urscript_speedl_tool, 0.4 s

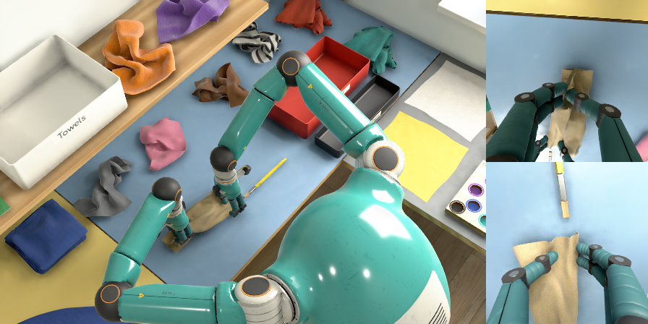R -100 1594 955, 1 100 -1, 66 -1 -75, 27, tips 0 -22 146, 12 22 147, -12 22 147. L -240 1555 837, 0 100 1, -76 -1 65, 0, tips 0 6 143, 12 -7 145, -12 -8 145. Base. Camera 1614, -3 82 57, 100 4 0

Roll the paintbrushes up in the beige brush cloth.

speedl(in_tool([-0.001, -0.001, 0.011, 0.00, 0.00, 0.00]), a=5) # right
rq_move(199) # right
set_thumb([0.000, 0.000, 0.000]) # right
set_index([0.000, 0.000, 0.000]) # right
set_middle([0.000, 0.000, 0.000]) # right
speedl(in_tool([0.000, 0.000, 0.000, 0.00, 0.00, 0.00]), a=5) # left
rq_move(255) # left
set_thumb([0.000, 0.000, 0.000]) # left
set_index([0.000, 0.000, 0.000]) # left
set_middle([0.000, 0.000, 0.000]) # left
set_base([0.000, 0.000, 0.000])
